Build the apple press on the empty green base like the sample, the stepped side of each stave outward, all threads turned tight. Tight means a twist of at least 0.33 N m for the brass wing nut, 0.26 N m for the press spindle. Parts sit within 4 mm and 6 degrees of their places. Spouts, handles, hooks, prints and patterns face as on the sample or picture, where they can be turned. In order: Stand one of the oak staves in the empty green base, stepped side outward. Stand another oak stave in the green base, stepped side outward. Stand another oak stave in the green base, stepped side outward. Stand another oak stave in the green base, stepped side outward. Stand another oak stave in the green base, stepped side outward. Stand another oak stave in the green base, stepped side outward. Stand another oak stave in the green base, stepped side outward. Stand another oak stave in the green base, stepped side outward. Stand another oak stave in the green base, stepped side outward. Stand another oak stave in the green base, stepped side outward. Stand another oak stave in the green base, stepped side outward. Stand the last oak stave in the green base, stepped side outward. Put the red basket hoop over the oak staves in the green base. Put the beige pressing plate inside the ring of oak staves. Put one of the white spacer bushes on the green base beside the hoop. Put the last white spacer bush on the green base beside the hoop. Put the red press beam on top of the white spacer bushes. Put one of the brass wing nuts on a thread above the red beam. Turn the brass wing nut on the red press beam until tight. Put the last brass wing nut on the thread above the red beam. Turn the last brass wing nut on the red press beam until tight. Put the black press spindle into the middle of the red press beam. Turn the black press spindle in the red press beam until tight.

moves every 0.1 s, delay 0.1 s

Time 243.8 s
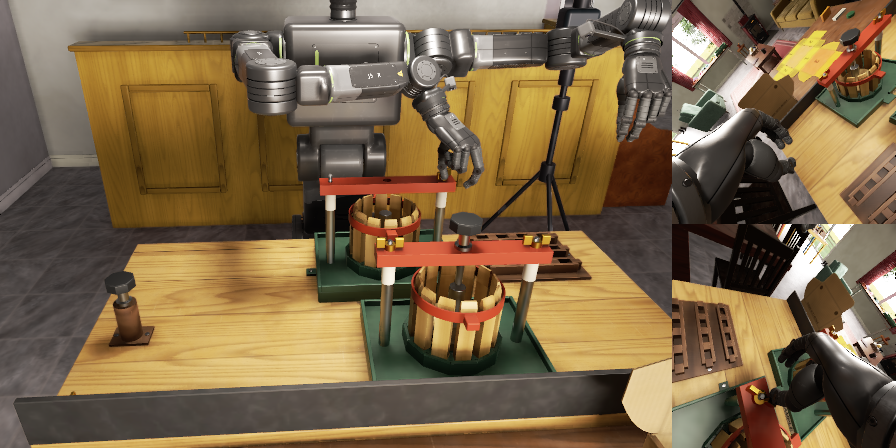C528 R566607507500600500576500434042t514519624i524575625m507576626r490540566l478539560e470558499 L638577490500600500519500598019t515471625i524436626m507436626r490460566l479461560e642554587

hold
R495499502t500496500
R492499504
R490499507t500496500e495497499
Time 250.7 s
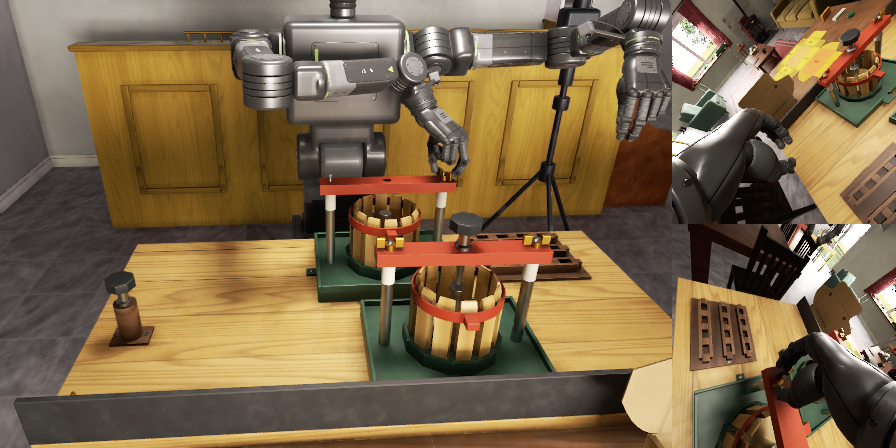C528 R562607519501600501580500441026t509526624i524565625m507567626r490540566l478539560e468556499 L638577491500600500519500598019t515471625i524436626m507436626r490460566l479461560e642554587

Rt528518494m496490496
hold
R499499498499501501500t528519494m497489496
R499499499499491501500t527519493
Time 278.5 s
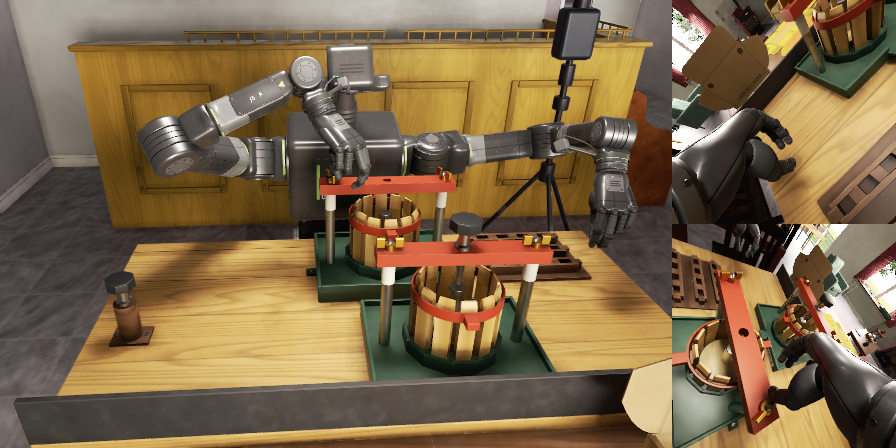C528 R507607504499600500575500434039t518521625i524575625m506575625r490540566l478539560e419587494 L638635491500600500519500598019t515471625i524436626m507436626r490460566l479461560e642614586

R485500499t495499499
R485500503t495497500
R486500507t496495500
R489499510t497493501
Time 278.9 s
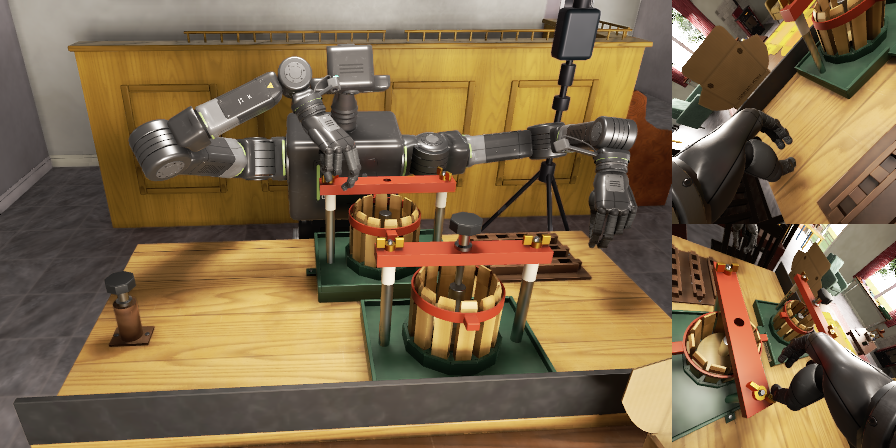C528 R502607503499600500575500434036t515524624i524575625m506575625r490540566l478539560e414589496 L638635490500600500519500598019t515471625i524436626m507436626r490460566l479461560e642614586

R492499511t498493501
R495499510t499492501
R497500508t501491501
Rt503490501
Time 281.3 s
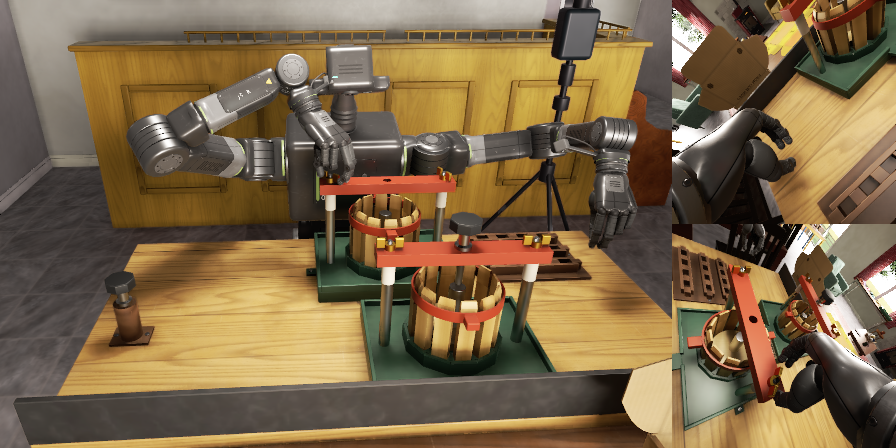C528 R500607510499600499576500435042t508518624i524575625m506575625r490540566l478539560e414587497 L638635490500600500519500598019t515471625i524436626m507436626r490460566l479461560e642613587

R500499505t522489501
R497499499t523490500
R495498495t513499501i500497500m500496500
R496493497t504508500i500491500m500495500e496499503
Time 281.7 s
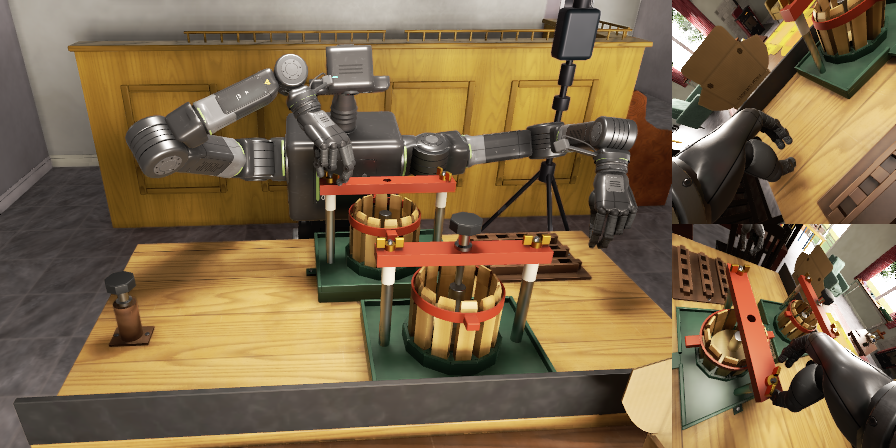C528 R499607508499600500576500435043t515517625i524575625m506575625r490540566l478539560e413588497 L638635490500600500519500598019t515471625i524436626m507436626r490460566l479461560e642613587

R499488502t499511500i500490500m500495500e500492504
R501487507t498506500i500495500m500495500
R501491510t499505500i500497500m500495500
R501495513t501503499i500498500m500498499
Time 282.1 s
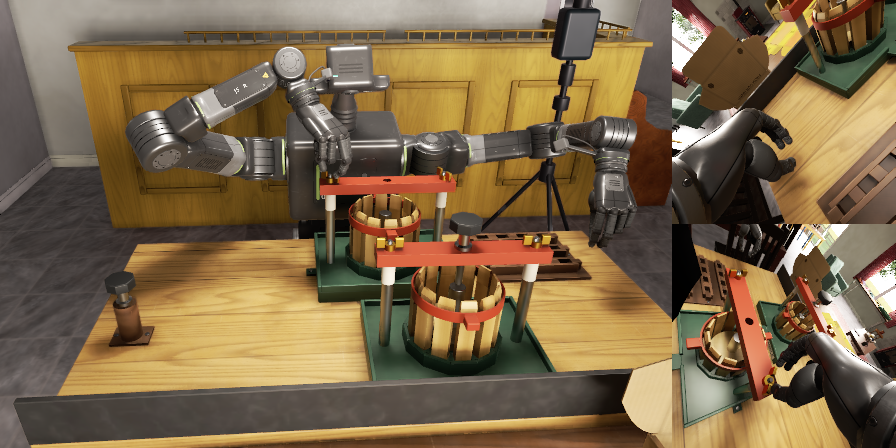C528 R499603510499600500576500435027t514526625i524566625m506568625r490540566l478539560e412586498 L638635491500600500519500598019t515471625i524436626m507436626r490460566l479461560e642614586

R500498513t501510498i500495499m500496499r500500498l501501498
R500499509t501515496i499493498m500494498r500500497l501500497
Rt500501500i500499500m500499500r500500501l501500500
Rt500494502i500504501m500502501l500500502
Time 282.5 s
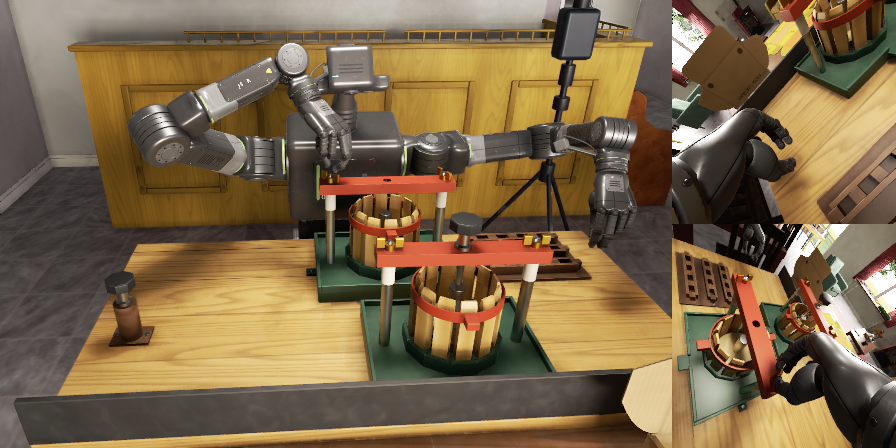C528 R500603514499600500576500435009t516537622i523560624m506562624r490540564l479539558e414583499 L638635491500600500519500598019t515471625i524436626m507436626r490460566l479461560e642614586

Rl500500502
hold
R498499501500496500500
R498499501500489500500
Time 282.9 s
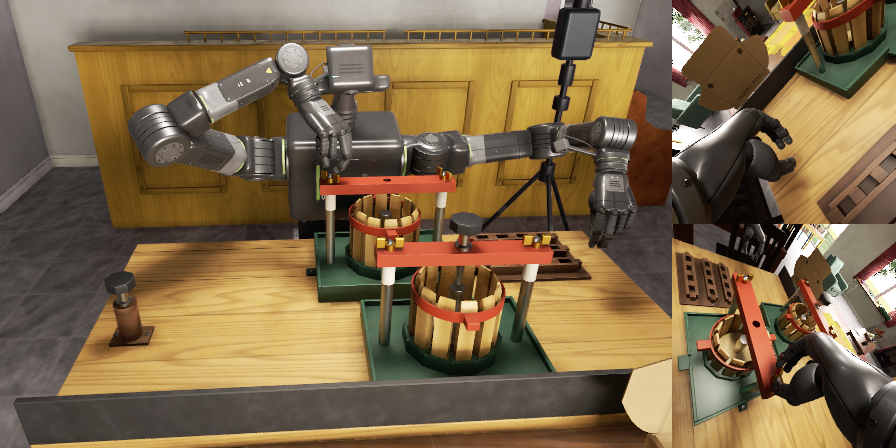C528 R500603514499600500576500435021t515529625i523565625m506565625r490540566l479539560e414583499 L638635490500600500519500598019t515471625i524436626m507436626r490460566l479461560e642614586

R497500500500479500500
R497500500501468500500
R496500500501460499500
R496500500500454499500
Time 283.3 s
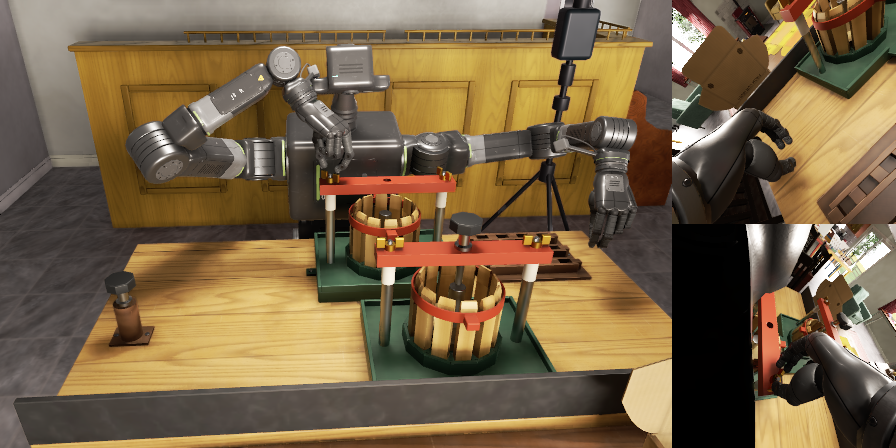C528 R499603514499600500594501465021t515529625i523565625m506565625r490540566l479539560e413591496 L638635491500600500519500598019t515471625i524436626m507436626r490460566l479461560e642614586

R496500500500454500500
R497500501500457500500
R497501501500466500500
R498503501500476500500
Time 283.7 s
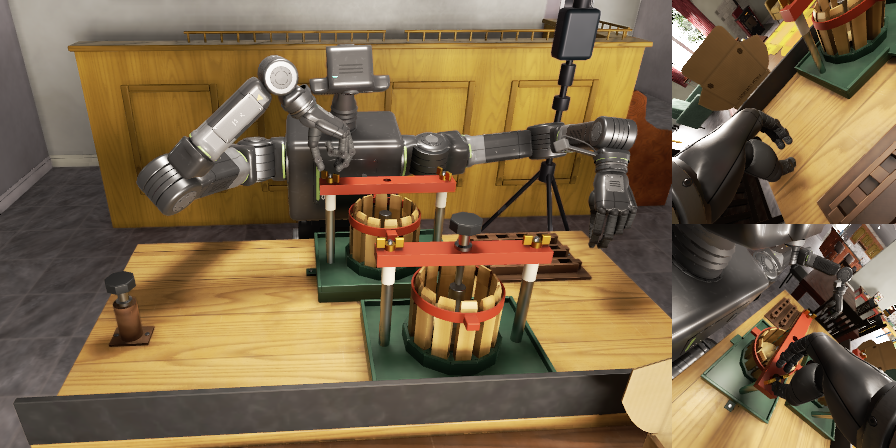C528 R498603514500600500596500527021t515529625i523565625m506565625r490540566l479539560e419605489 L638635490500600500519500598019t515471625i524436626m507436626r490460566l479461560e642614586

R498507501500487500500
R498511502
R498510501499506500500
R500505501499519500500
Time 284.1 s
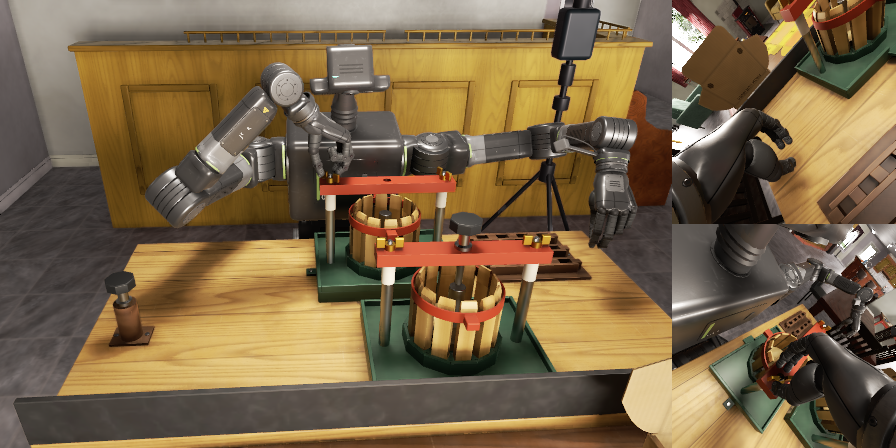C528 R498607514500600500591500542021t515529625i523565625m506565625r490540566l479539560e423610486 L638635490500600500519500598019t515471625i524436626m507436626r490460566l479461560e642614586

R501500502500530500500
R501498502500538500500
R501499501500542500500
R501499501499543499500t501501499e484466517
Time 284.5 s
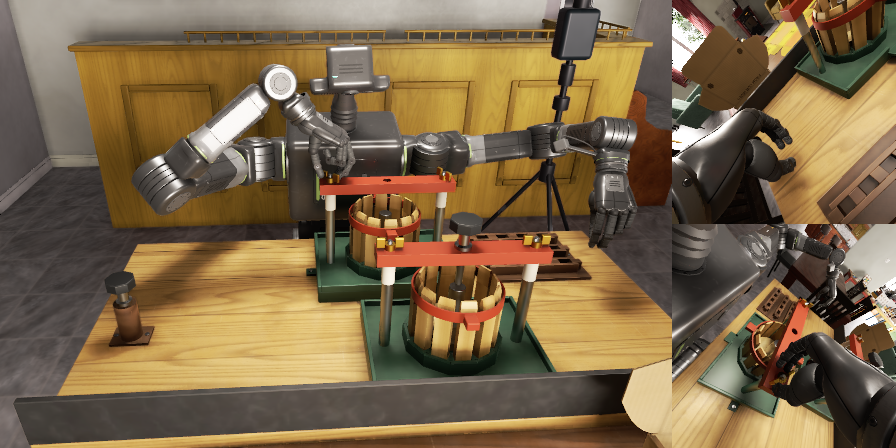C528 R498608514499600500600501499023t513527625i523565625m506566625r490540566l479539560e416605490 L638635490500600500519500598019t515471625i524436626m507436626r490460566l479461560e642614586

R502499500499543499500t504502499m500498500
R501499499500543500500t508503499
R500499498500538500500t511504500m498496499
R500499498500531500500t513506500m498496499
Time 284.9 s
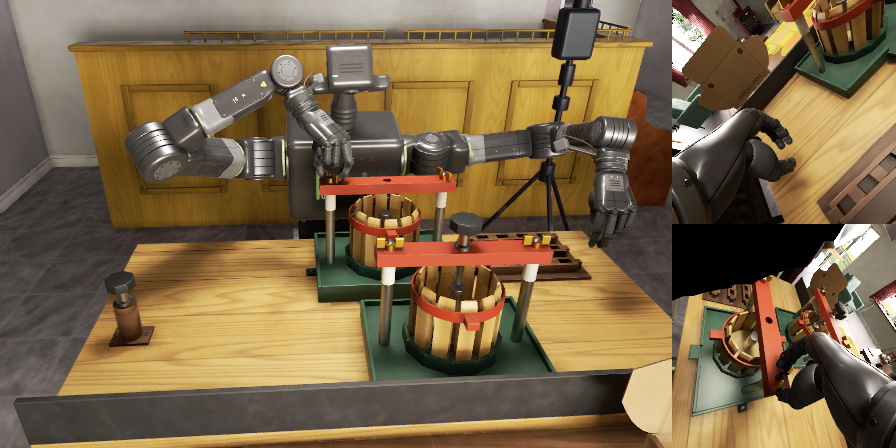C528 R499608514499600500582501443026t506525624i523565625m509568626r490540566l479539560e412591496 L638635491500600500519500598019t515471625i524436626m507436626r490460566l479461560e642613586

R499499499500520500500
R498499499500510500500t516508500m497495499
Rt517509499m497495498
Rt519510499m497494498
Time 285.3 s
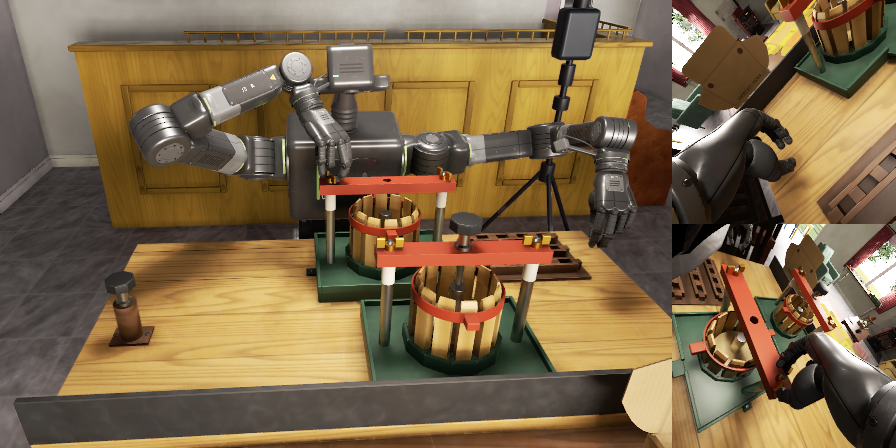C528 R500608514500600500568500427027t505525624i523565625m509568626r490540566l479539560e414583499 L638635491500600500519500598019t515471625i524436626m507436626r490460566l479461560e642613586

Rt520510499m496493498
R498499499500499501500t522511498
R498499499500489501500t523512498
R497497500500482500500t524513497m496492497
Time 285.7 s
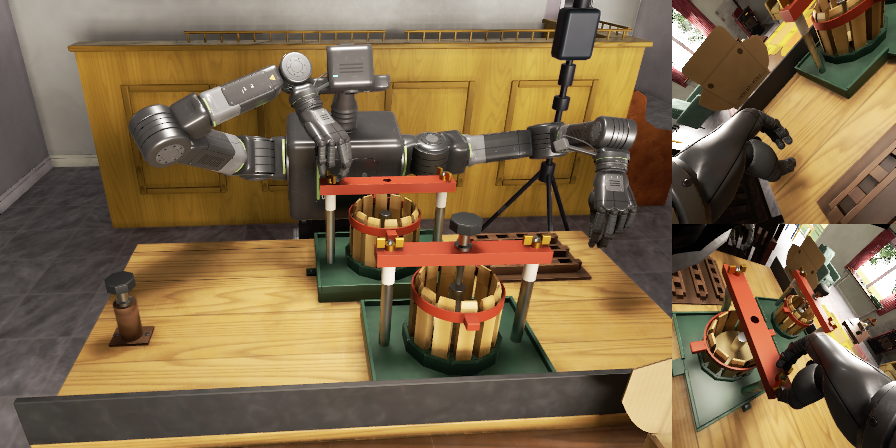C528 R500608514500600499571500429027t507525624i523565625m508568626r490540566l479539560e414583499 L638635491500600500519500598019t515471625i524436626m507436626r490460566l479461560e642613586

R498491500501486500500t524514497m496492497
R499485500501493500500t523514496m497491497
R499484500500490500500t522515496m497490496
R499486501500482499500t520516495
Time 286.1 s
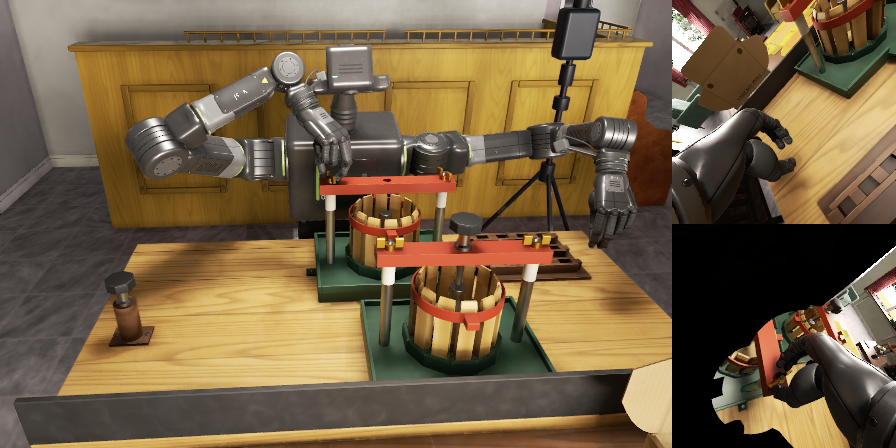C528 R499606513499600500583501445028t515524625i523565625m506569627r490540566l479539560e413589497 L638635490500600500519500598019t515471625i524436626m507436626r490460566l479461560e642614586

R498491502500471500500t518517494m498488494
R497498501500464500500t497502500m500493497
R497502501500468500500t485491503m502504502
R497505501500478499500t483490504m502507503
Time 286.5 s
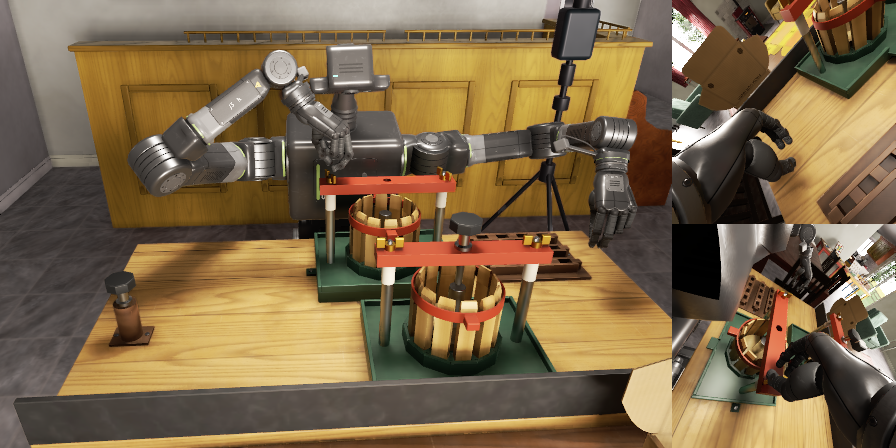C528 R499603514500600500599500484009t530538622i523565625m504558622r490540566l479539560e414597493 L638635491500600500519500598019t515471625i524436626m507436626r490460566l479461560e642613586

R498509502500489500500t489493502m502506502e500512497
R499511502500499500500e496505501
R500508501500513500500
R500503500500527500500t499499500
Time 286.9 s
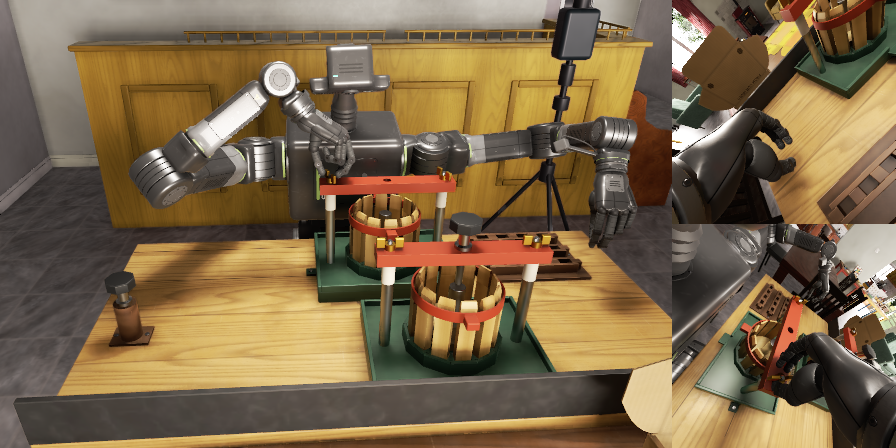C528 R499607514499600500600501495021t516529625i523565625m506565625r490540566l479539560e414602491 L638635491500600500519500598019t515471625i524436626m507436626r490460566l479461560e642613586

R501499500500537500500
R501499501500540500500
R501499501499535499500
R500499500499526499500m500499500
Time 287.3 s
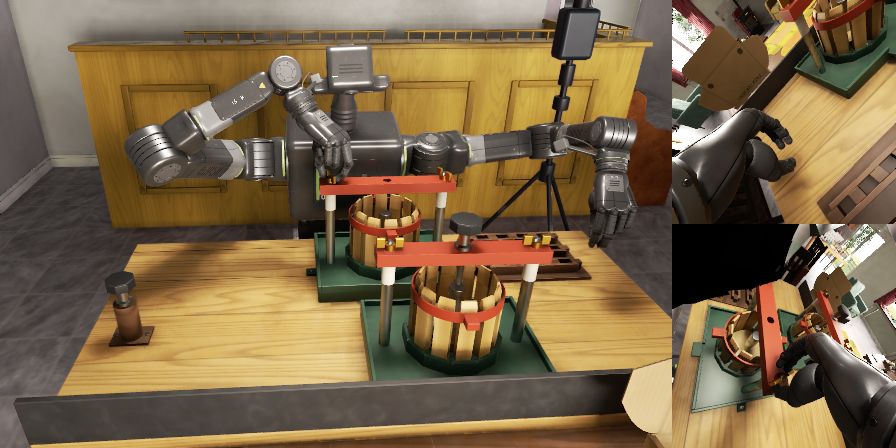C528 R499608514499600500585501447024t512527625i523565625m507567625r490540566l479539560e412592496 L638635491500600500519500598019t515471625i524436626m507436626r490460566l479461560e642614586

R499499500500514500500t506503500
Rt508504500m499497500
Rt511505499
Rt512505499m498496499
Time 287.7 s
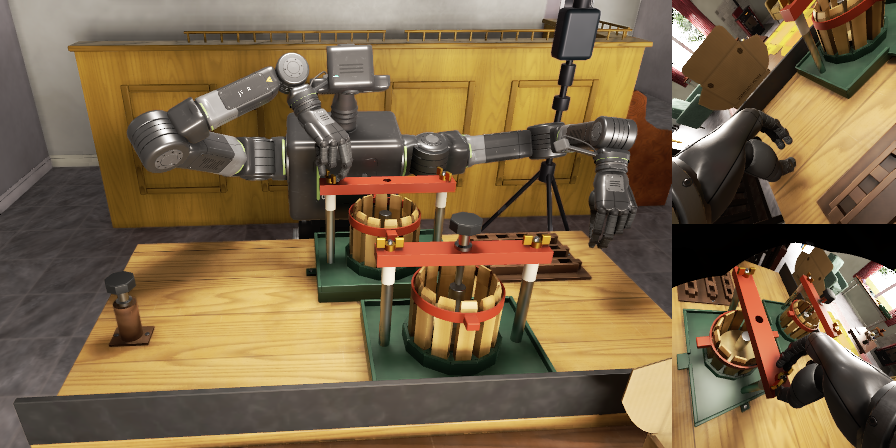C528 R500608514500600500575500434026t508526624i523565625m508567626r490540566l479539560e413586498 L638635491500600500519500598019t515471625i524436626m507436626r490460566l479461560e642614586

Rt513506499
R499499500500505500500t514506499m498495498
R499499500500512500500t515507499
R499499499500515500500t517508499m497494498
R499499499500515500500t513506500i500499500m497495499
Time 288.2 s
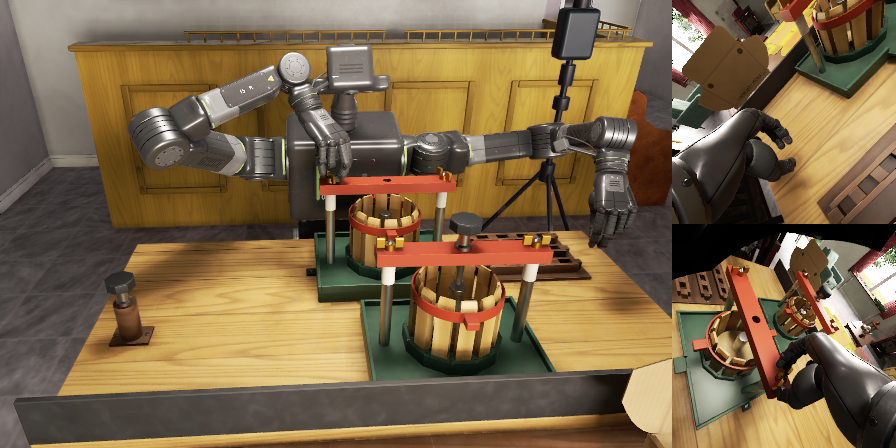C528 R500608514500600500570500428026t507525624i523565625m508568626r490540566l479539560e414584498 L638635491500600500519500598019t515471625i524436626m507436626r490460566l479461560e642614586

R499499499500511500500t510510499i500497499m498494498r500500499l500500498
Rt510515497i500494498m498492497r500500497
Rl501500497
Rt511513498i500498500r500500497
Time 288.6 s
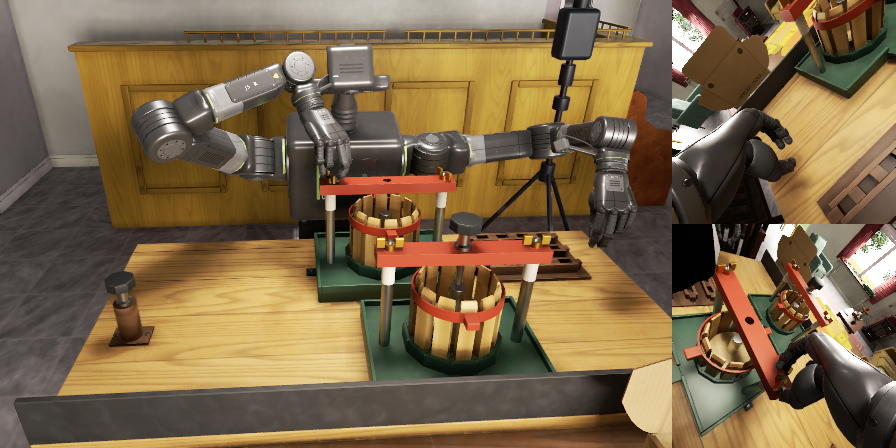C528 R500608514500600500562500422023t504526623i523561624m509568626r490540564l479539558e415581499 L638635491500600500519500598019t515471625i524436626m507436626r490460566l479461560e642614586

R498499499t511512499m497493498r500500497l501501497
R498499499500500501500t511510499i500501501r500500497
R497499500500489501500i500502500m497494498r500500497l500500498
R497497499500481500500t511508499i500502500r500500497l500500498
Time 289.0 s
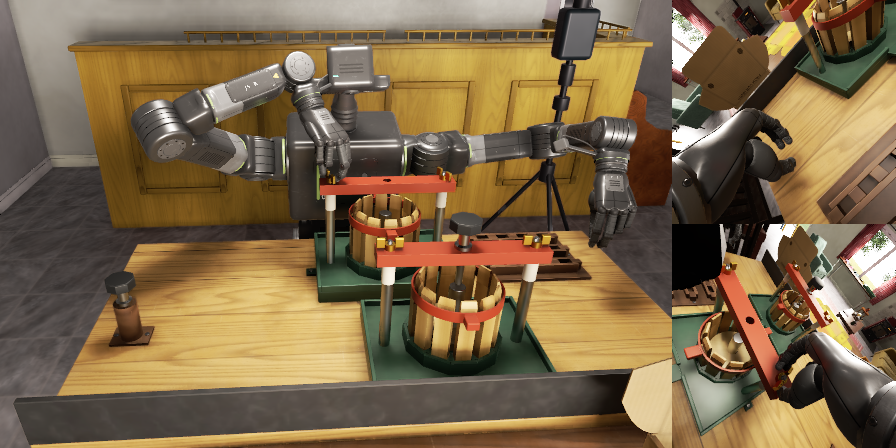C528 R500608514500600500564500423023t504526624i523560624m508568626r490540561l479540555e415581499 L638635491500600500519500598019t515471625i524436626m507436626r490460566l479461560e642614586

R496491498500486500500t510506500i500502501m498495499r500501498l500501499
R492486496t508505500i500502501m499496499r500501500
R482488490499502500500t506498500i500508501m499502499r500500501l500500501
R469496482499505500500t504486501i500517501m499509499r500500504l501498503
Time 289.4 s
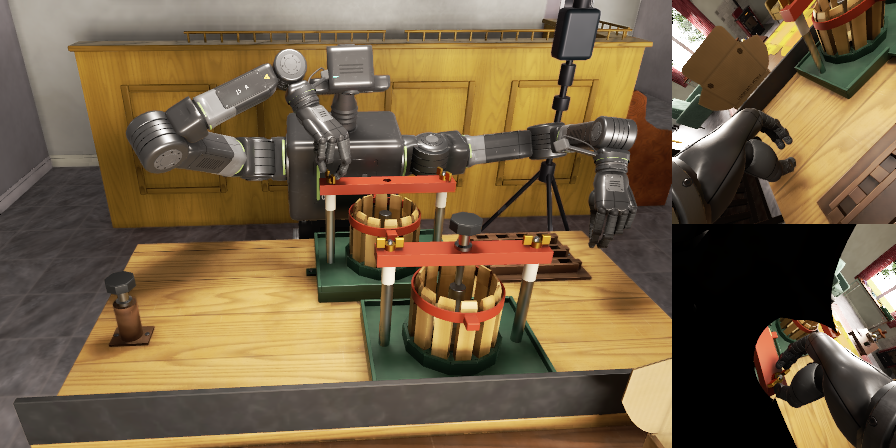C528 R499605513500600500576500435023t513529624i523563625m508572628r490541559l479541554e413586498 L638635491499600500519500598019t515471625i524436626m507436626r490460566l479461560e642614586

R453506473500506500500t501478500i500521500m499513498l500499506
R443512465500507501500i499514499m499513499r500500503l500499505
R441514464500507500500i499508499r500500502l500500503e453536531
R443513466500507501500i500502500r500500502e456531537
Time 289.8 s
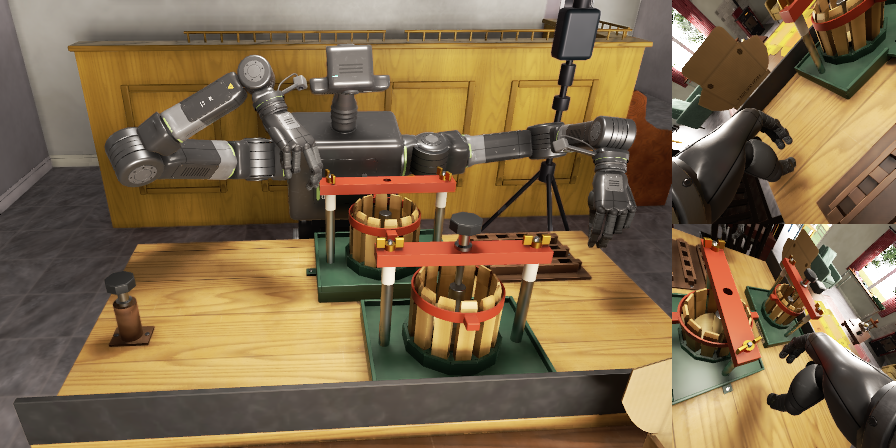C528 R480608501500600501570500429062t515509624i525586626m506585625r491541563l479539559e397597505 L637635490500600500519500598019t515471625i524436626m507436626r490460566l479461560e642614586

R444512467499506501500i499500500m500501500r500500502
R444513467499506501500
R443513467499507500500
R443513467500507500500
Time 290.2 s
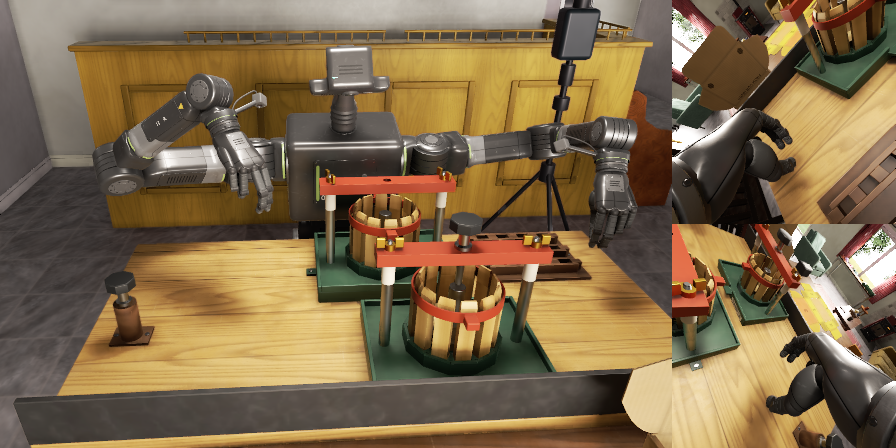C528 R457613487500600500564500423065t515507624i524587625m506586625r491540565l479539560e381609520 L638635491500600500519500598019t515471625i524436626m507436626r490460566l479461560e642614586

R442513466500507500500
R444513467500506501500
R444513466499506501500
R444513466499506500500
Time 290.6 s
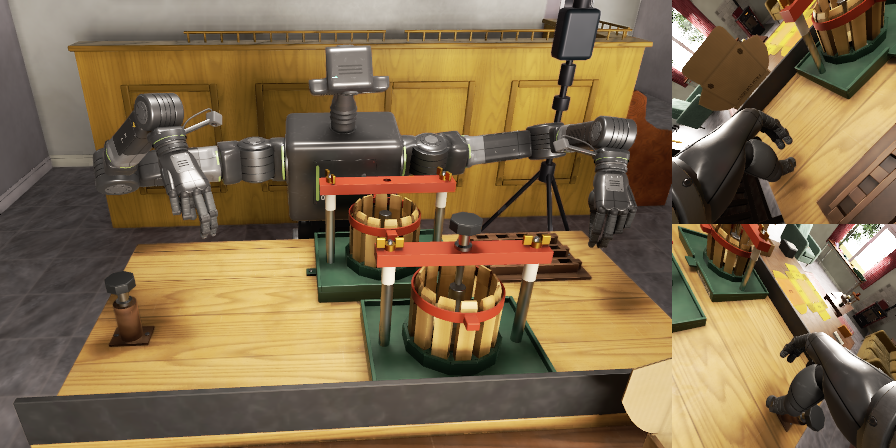C528 R433619473500600501556501417065t515507624i524587625m506587625r491540565l479539560e374616534 L638635491500600500519500598019t515471625i524436626m507436626r490460566l479461560e642614586

R443513466499507500500e496501512
R445513468500507501500
R452511471499506501500
R462511476499504500500
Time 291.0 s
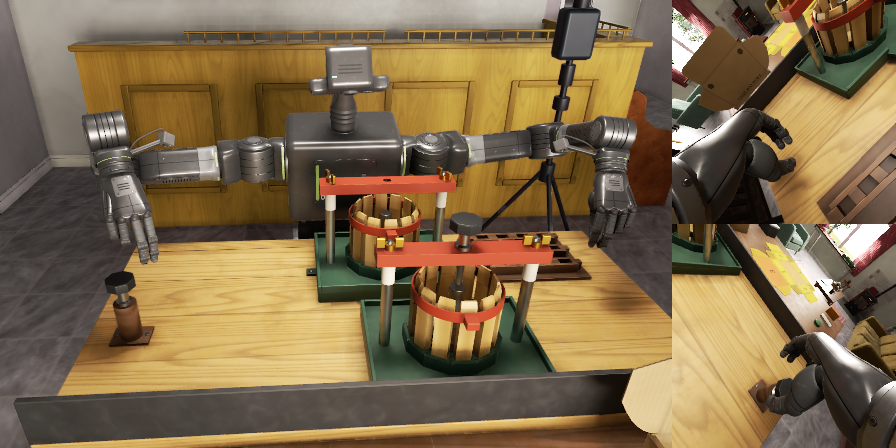C528 R410625459500600501548501412065t515507624i524587625m506587625r491540565l479539560e372617539 L638635491500600500519500598019t515471625i524436626m507436626r490460566l479461560e642614586

R476512485499503500500
R489514493
R497509499
hold
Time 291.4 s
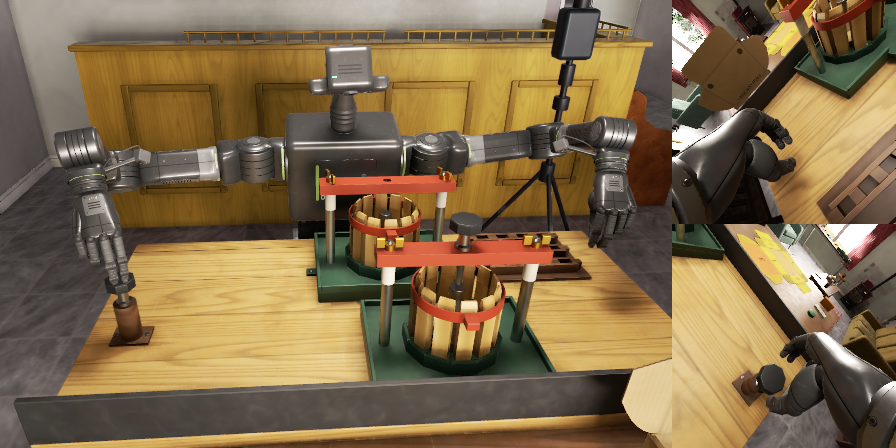C528 R401630453500600500545500411065t515507624i524587625m506587625r491540565l479539560e372618539 L638635490500600500519500598019t515471625i524436626m507436626r490460566l479461560e642614586

hold
hold
R500500500
R500507500
R501514500
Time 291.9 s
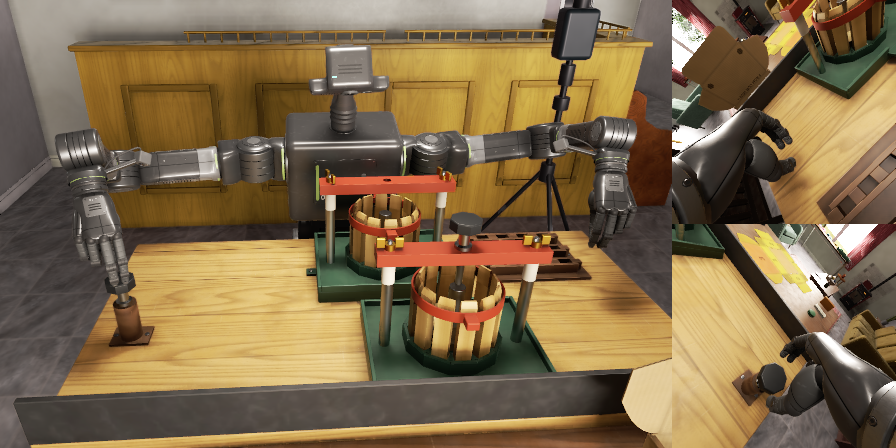C528 R401630453500600500545500411065t515507624i524587625m506587625r491540565l479539560e372618540 L638635491500600500519500598019t515471625i524436626m507436626r490460566l479461560e642614586

R501516501
R500513501
R499507501
hold
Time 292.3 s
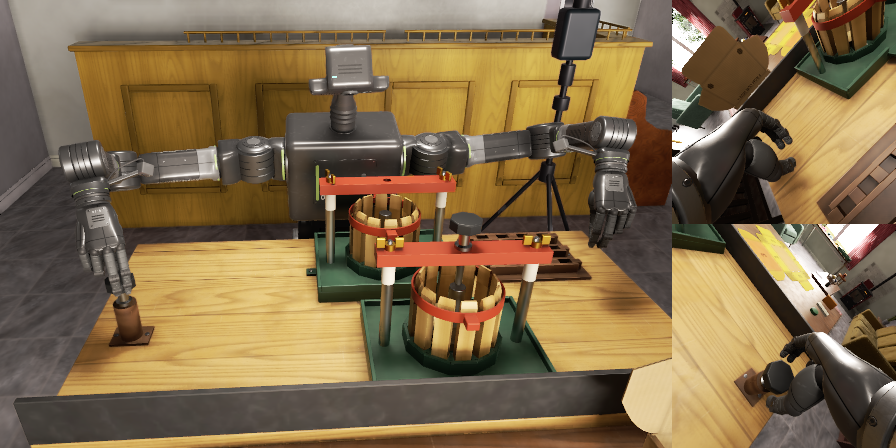C528 R401637453500600500545500411065t515507624i524587625m506587625r491540565l479539560e371619542 L638635491500600500519500598019t515471625i524436626m507436626r490460566l479461560e642614586

hold
Rt500504500i500497500m500497500
Rt500506500i500495500m500495500
Rt500506500i500495500m500495500
Rt500505500i500495500m500495500
